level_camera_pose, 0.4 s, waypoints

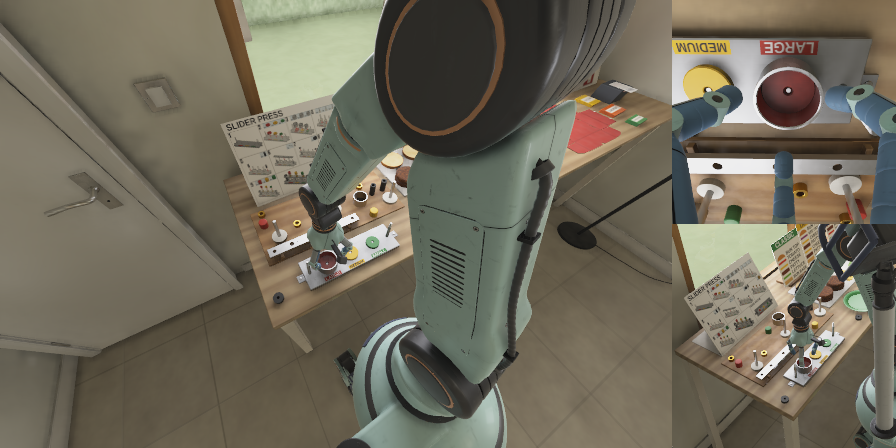R -27 593 313, 0 100 0, -100 1 3, 74, tips 0 -45 146, 38 23 146, -39 22 146. Base. Head -30 55. Camera 670, 0 82 58, 100 0 0
R493648328500600500400501503074t500500500i500500500m500500500 B500500500 E500500

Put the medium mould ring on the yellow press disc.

R495639347501600500400501503074
